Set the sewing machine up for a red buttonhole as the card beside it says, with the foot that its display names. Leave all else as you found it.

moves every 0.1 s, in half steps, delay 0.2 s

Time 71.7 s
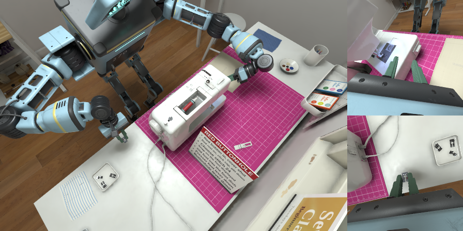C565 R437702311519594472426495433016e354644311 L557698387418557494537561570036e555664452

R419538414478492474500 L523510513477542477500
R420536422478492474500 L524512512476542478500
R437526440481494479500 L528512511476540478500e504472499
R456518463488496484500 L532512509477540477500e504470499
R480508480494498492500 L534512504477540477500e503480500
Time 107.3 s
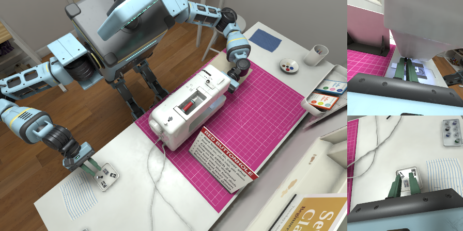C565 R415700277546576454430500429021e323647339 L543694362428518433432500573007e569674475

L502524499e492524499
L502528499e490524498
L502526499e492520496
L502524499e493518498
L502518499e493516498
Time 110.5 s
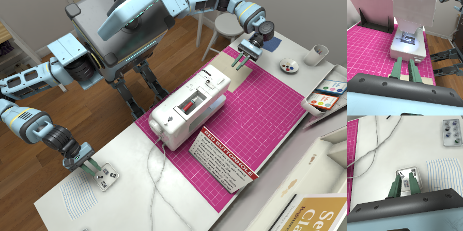C565 R415700276546576454430500429021e323647339 L573685399436547439431500573019e566658497

hold
hold
hold
hold
hold
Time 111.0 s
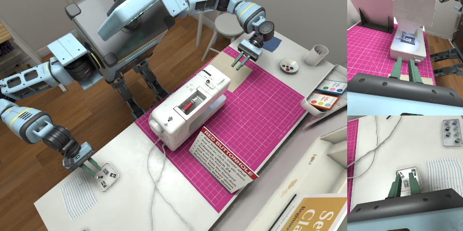C565 R415700276546576454430500429021e323647339 L573685399436547439431500573019e566658497

done
